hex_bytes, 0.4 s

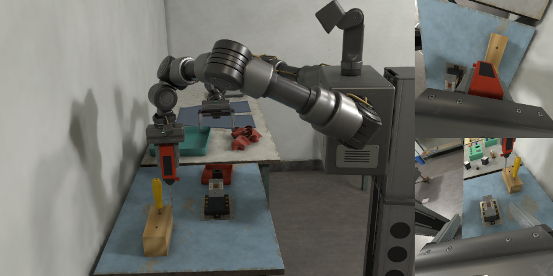R 13 481 1497, -2 57 -82, -100 0 2, 110. L -142 485 1172, 0 100 -2, -100 0 1, 42. Base. Camera 749, -2 33 94, 100 5 0

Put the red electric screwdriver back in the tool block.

80080080080080080000E9E99ED8EA805807800B60800800800
